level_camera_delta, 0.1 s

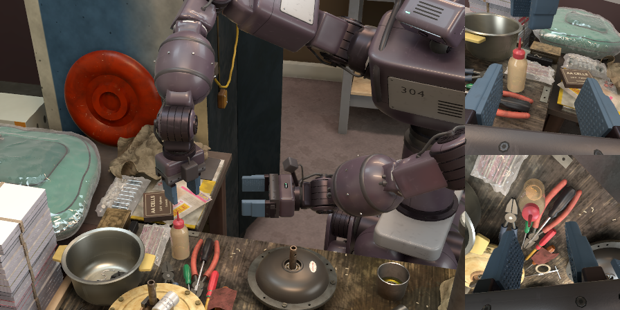R -124 896 1173, 0 100 0, 81 0 59, 46. L 19 928 1195, -100 1 2, 2 -1 100, 76. Camera 1072, -1 56 83, 100 1 0

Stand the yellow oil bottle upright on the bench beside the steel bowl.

R505491505500500500500 L500500500
